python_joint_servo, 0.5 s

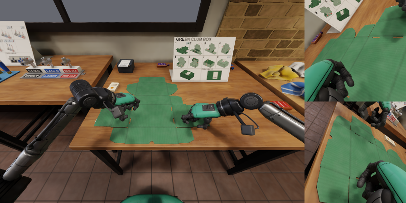R joints 27 65 -21 121 93 -63 -39, 433 -181 37, 3 11 -99, 31 94 11, 22, tips 16 21 107, 17 72 107, 6 43 74, -10 40 66, -22 39 59. L joints 38 38 -27 129 46 -84 14, 471 95 76, 4 -5 -100, -80 60 -6, 22, tips 17 -20 107, 17 -71 108, 6 -44 74, -10 -40 66, -21 -39 60. Torso joints 173. Base. Head 0 32. Camera 183 0 438, 71 0 -70, 0 -100 0
right.servo_j([0.478, 1.132, -0.367, 2.112, 1.627, -1.106, -0.683])
right.gripper.move(0.022)
right.move_thumb(0.016, 0.021, 0.107)
right.move_index(0.017, 0.072, 0.107)
right.move_middle(0.006, 0.043, 0.074)
right.move_ring(-0.010, 0.040, 0.066)
right.move_little(-0.022, 0.039, 0.059)
left.servo_j([0.661, 0.664, -0.478, 2.250, 0.799, -1.460, 0.247])
left.gripper.move(0.022)
left.move_thumb(0.017, -0.020, 0.107)
left.move_index(0.017, -0.071, 0.108)
left.move_middle(0.006, -0.044, 0.074)
left.move_ring(-0.010, -0.040, 0.066)
left.move_little(-0.021, -0.039, 0.060)
torso.move(0.173)
base.move(0.000, 0.000, 0.000)
head.move(-0.001, 0.564)

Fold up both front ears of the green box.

right.servo_j([0.456, 1.123, -0.379, 2.100, 1.610, -1.084, -0.705])
right.gripper.move(0.015)
right.move_thumb(0.017, 0.027, 0.105)
right.move_index(0.017, 0.065, 0.106)
right.move_ring(-0.010, 0.040, 0.065)
right.move_little(-0.021, 0.039, 0.059)
left.servo_j([0.457, 0.886, -0.245, 2.208, 1.276, -1.284, -0.320])
left.gripper.move(0.018)
left.move_thumb(0.017, -0.024, 0.106)
left.move_index(0.017, -0.069, 0.108)
left.move_middle(0.006, -0.043, 0.075)
